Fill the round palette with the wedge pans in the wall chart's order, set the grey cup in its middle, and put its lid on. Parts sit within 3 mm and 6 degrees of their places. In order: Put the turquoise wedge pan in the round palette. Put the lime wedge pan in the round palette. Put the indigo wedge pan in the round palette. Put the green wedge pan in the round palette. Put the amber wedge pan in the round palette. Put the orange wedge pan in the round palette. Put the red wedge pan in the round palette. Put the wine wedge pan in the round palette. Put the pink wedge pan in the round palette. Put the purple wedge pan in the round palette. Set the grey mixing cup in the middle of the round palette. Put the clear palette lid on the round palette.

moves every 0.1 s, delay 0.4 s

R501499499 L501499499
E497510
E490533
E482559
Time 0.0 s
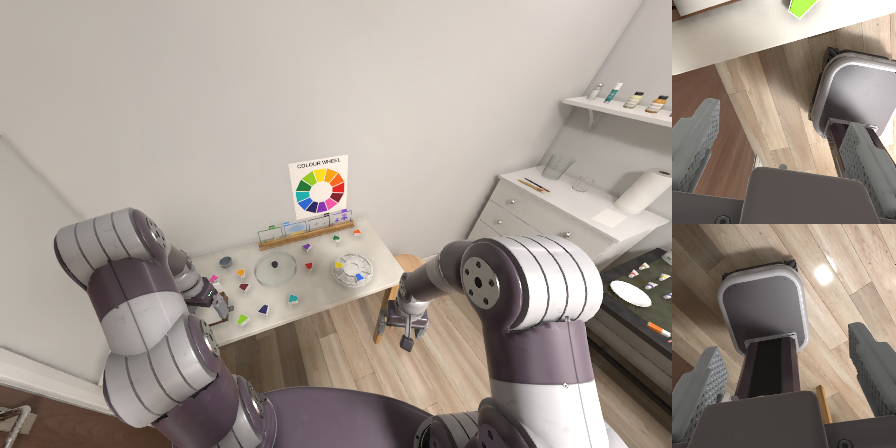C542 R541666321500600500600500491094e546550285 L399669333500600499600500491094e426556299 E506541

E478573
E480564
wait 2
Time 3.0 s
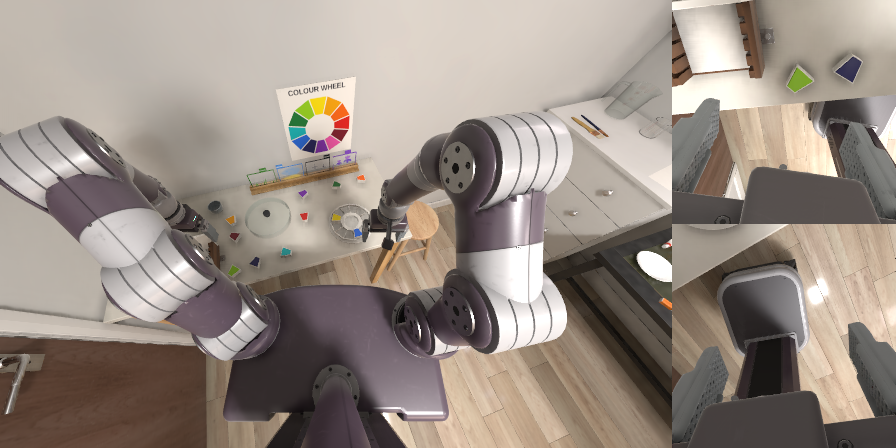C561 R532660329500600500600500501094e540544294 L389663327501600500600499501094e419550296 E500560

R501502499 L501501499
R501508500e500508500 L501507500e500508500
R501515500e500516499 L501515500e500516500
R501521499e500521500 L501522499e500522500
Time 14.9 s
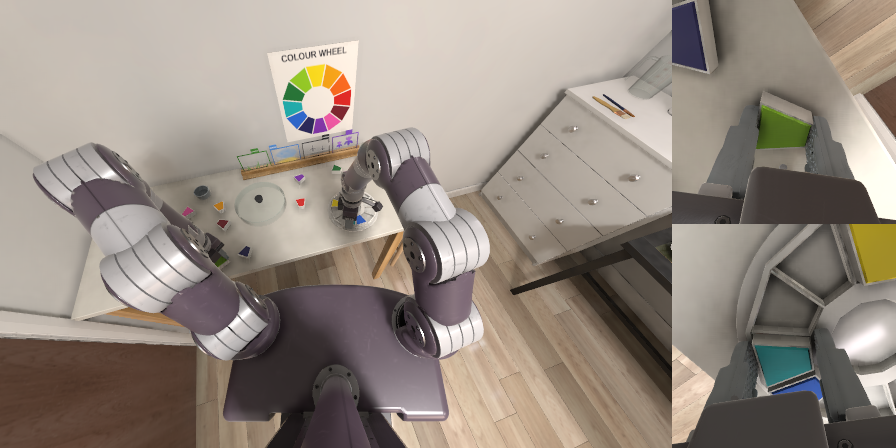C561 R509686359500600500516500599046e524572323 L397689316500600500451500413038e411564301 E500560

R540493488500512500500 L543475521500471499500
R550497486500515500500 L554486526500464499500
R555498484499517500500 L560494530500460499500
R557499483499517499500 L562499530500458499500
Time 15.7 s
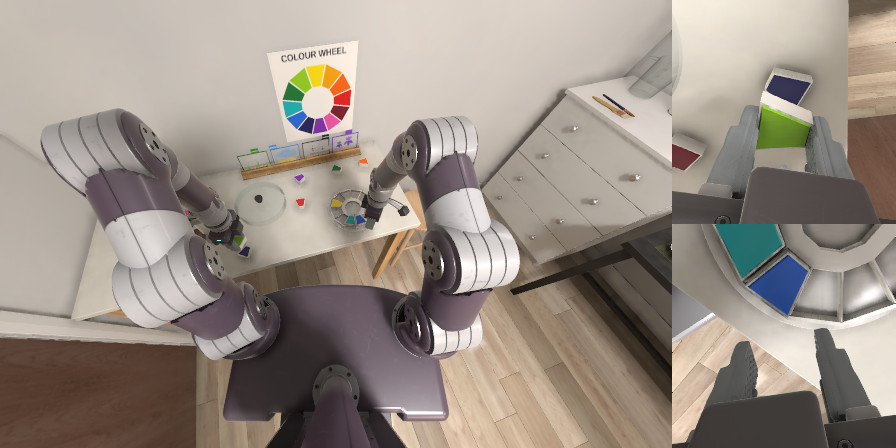C561 R531677354499600500538500593046e538562318 L420671328499600499505499400038e433550301 E500560

R556499484499517499500 L562500531501457498500
R549494486499515499500 L562500531501457498500
R540486488500512499500 L562501531500458498500
R528474491500508499500 L561505530500458499500
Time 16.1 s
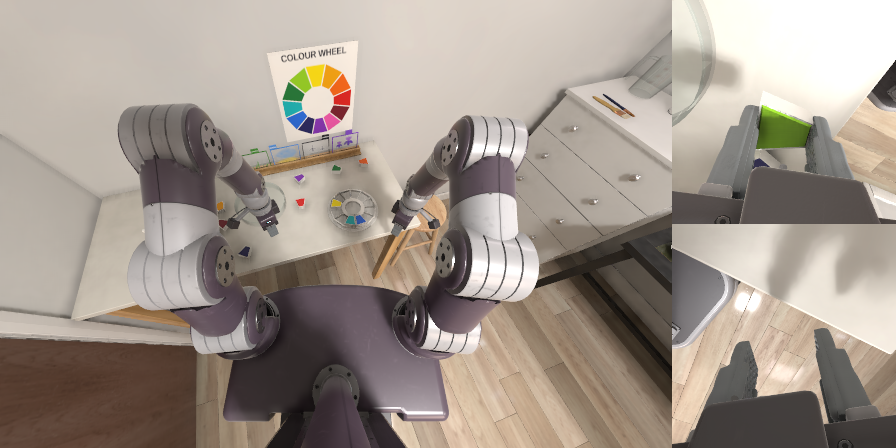C561 R555678347499600501560500580046e552559314 L445671341499600500562501421038e448552308 E500560

R517466495500505499500 L560509529501458499500
R508476497499503499500 L552513525501464498500
R502490498 L543515521501470498500
L530513515501479499500
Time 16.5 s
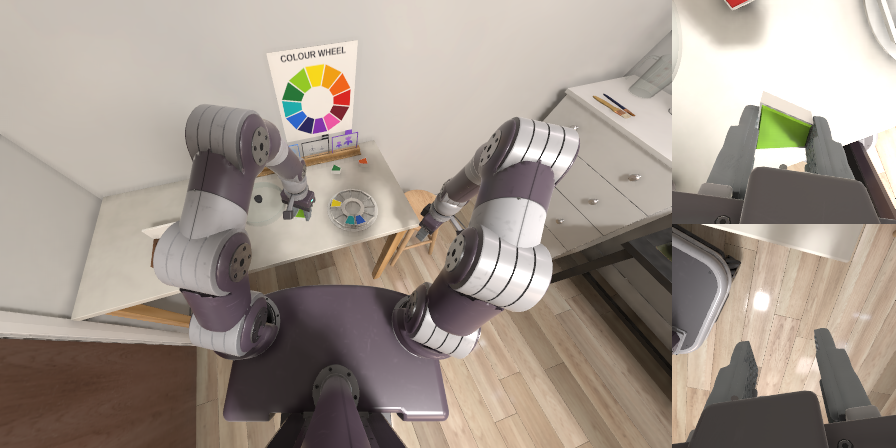C561 R576675342499600500576501565046e564558309 L470671355499600499596501472038e461557314 E500560

L518509509501487499500
L508505504501494499500
hold
hold
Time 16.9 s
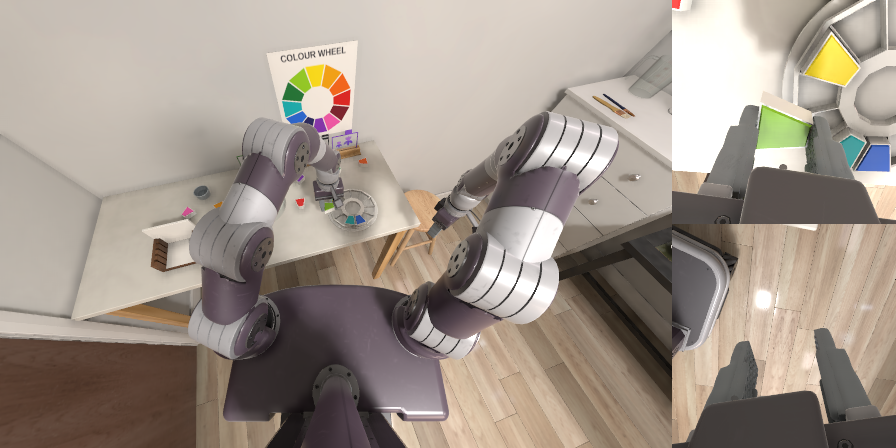C561 R581666341499600500579500561046e564552304 L492676366499600499597501524038e474568322 E500560

hold
hold
hold
R498499500
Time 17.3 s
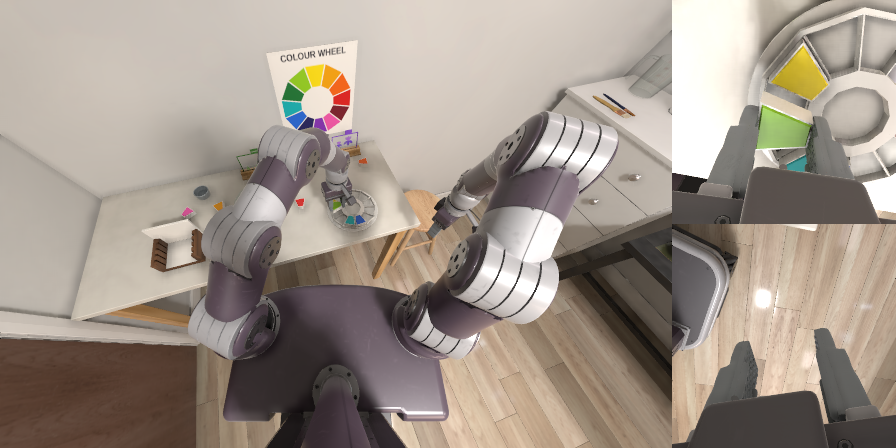C561 R581666340500600500579500561046e564552304 L497679369500600500593500536038e477572323 E500560

L498499499
R498499499
hold
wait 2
L500500498
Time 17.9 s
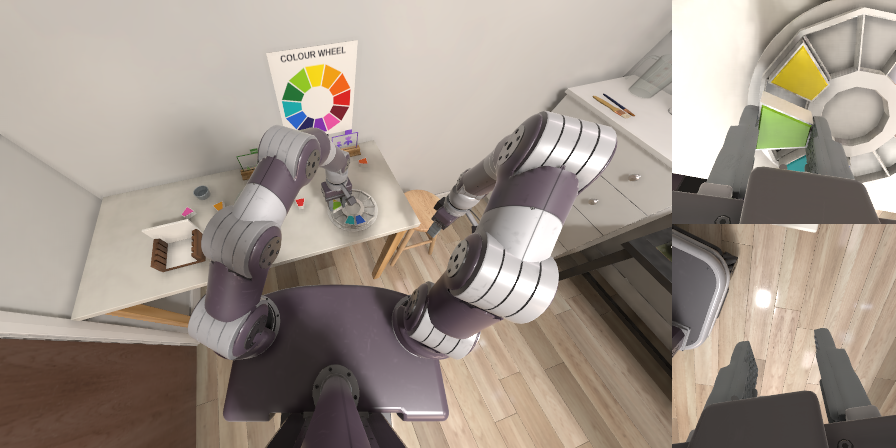C561 R580666341500600500579500561046e564552304 L496679369500600500593500536038e477572323 E500560

L501501497
L502502497
L502505497
L501508498
L499511499
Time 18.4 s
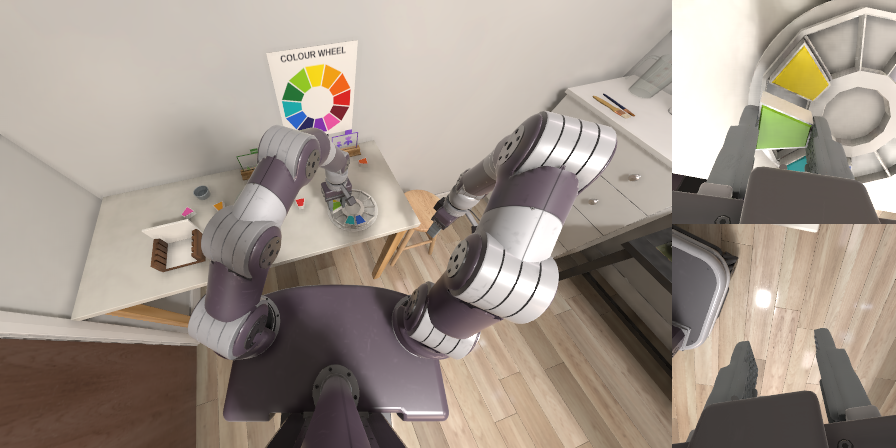C561 R580666341500600500579500561046e564552304 L497679368500600500593500536038e477572323 E500560

L499511499
L499510499
L499508499
L499507499500500500510
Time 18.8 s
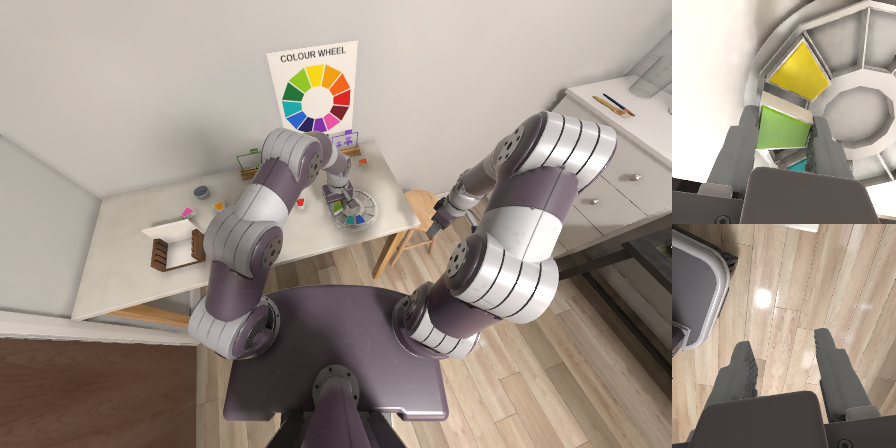C561 R580666341500600500579500561046e564552304 L497682368500600500593500536038e478573323 E500560

L499503499500500500508
hold
hold
hold
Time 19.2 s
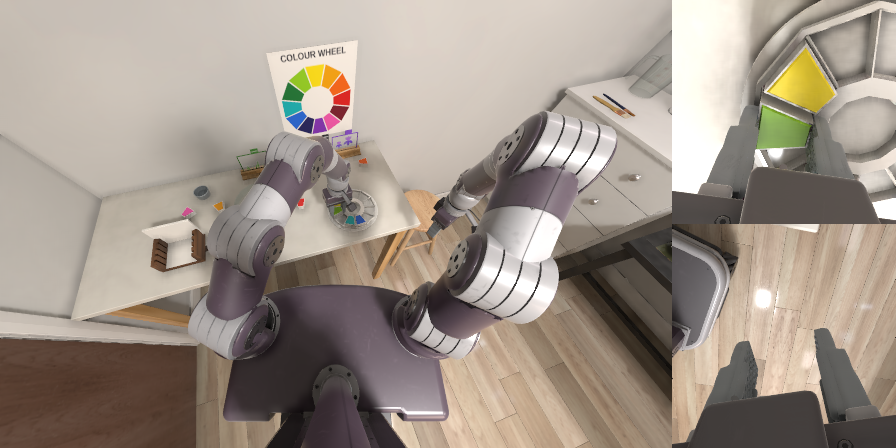C561 R580666341500600500579500561046e564552304 L497686368500600500593500536040e478576325 E500560

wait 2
L500493500
L499487499
L493483496501504499500
L485483492500511499514
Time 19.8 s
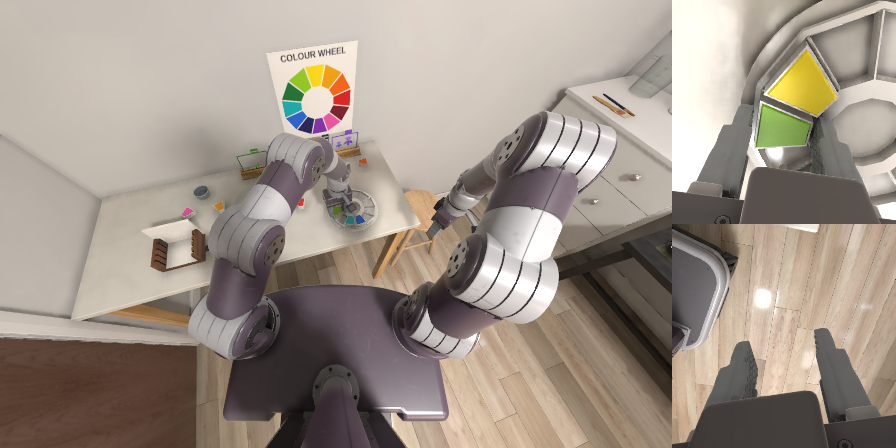C561 R580666341500600500579500561046e564552304 L497687368500600500593501536046e478577325 E500560

L473487486500521500500
L461493480500530501500
L451497475500538501500
L446499472500543501500
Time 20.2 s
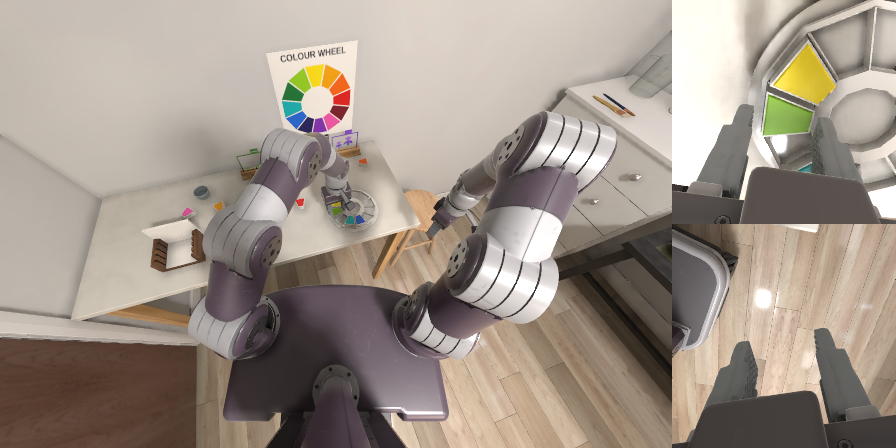C561 R580666341500600500579500561046e564552304 L496682367500600501595499531048e477574324 E500560

L444500471500544501500
L443500471499544501500
L443500471499545501500
L443500471500545501500
